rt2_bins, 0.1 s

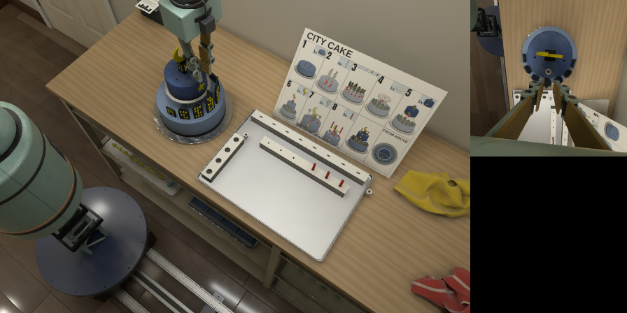R 517 -326 259, 0 0 -100, 99 -14 0, 24. Base. Camera 18 -824 1044, 37 30 -88, 58 -81 -3

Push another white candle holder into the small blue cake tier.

0 131 105 128 128 127 120 220 128 128 128
